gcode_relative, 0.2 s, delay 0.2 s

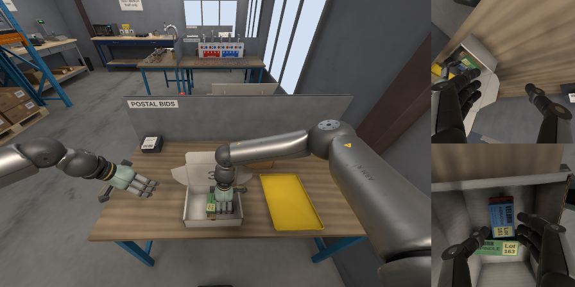R 484 -43 65, 0 0 -100, -100 0 0, 49, tips 0 -33 144, 23 33 147, 0 33 147, -23 33 147. L 497 271 217, 29 -42 -86, 64 75 -16, 79, tips 0 49 145, 23 -48 146, 0 -48 146, -23 -48 147. Base. Camera 139 1 742, 75 -2 -67, -3 -100 0

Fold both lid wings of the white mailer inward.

T1 G91 G1 X-7.5 Y-20.4 Z29.9 A1.5 B-0.2 C-2.5 S53.5
T1 M100 (thumb) 0.0 -2.2 -0.9
T1 M100 (index) 0.0 1.7 0.0
T1 M100 (middle) 0.0 1.7 0.0
T1 M100 (ring) 0.0 2.6 0.0
T2 G91 G1 X25.1 Y-29.9 Z0.9 A0.0 B-0.6 C-0.1 S79.7
